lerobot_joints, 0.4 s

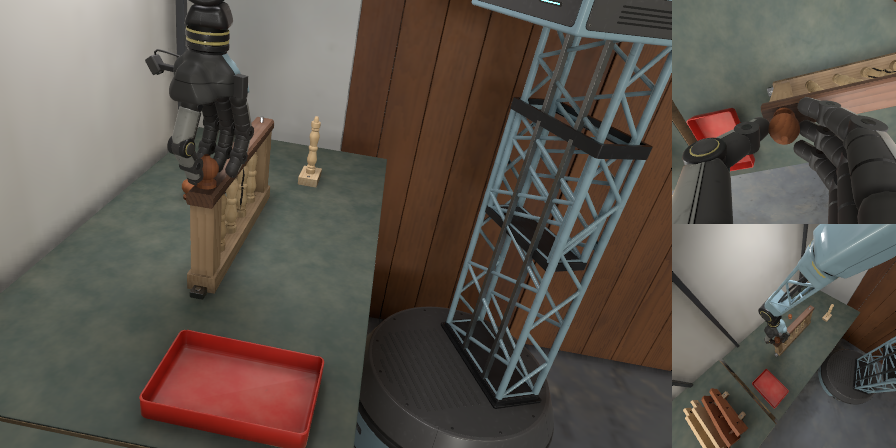R joints -32 61 -23 94 38 33 116, 738 188 235, 0 -1 -100, -62 -78 0, 34, tips 0 -29 176, 30 25 178, 0 28 179, -30 25 178. Torso joints 809. Camera 772 954 571, -28 -83 -49, -96 25 13
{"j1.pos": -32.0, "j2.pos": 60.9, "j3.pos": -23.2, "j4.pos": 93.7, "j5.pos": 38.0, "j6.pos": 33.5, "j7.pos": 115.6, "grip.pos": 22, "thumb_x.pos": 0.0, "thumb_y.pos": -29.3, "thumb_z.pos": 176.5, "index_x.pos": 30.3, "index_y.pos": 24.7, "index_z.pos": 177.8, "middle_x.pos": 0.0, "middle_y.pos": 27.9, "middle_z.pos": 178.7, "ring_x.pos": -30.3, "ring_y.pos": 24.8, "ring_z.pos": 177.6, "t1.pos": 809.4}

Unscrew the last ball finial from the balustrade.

{"j1.pos": -26.4, "j2.pos": 59.0, "j3.pos": -15.2, "j4.pos": 94.2, "j5.pos": 26.2, "j6.pos": 30.0, "j7.pos": 86.8, "grip.pos": 10, "thumb_x.pos": 0.0, "thumb_y.pos": 3.4, "thumb_z.pos": 162.7, "index_x.pos": 30.3, "index_y.pos": 9.3, "index_z.pos": 173.0, "middle_x.pos": 0.0, "middle_y.pos": 8.4, "middle_z.pos": 172.2, "ring_x.pos": -30.3, "ring_y.pos": 10.7, "ring_z.pos": 172.6, "t1.pos": 809.4}
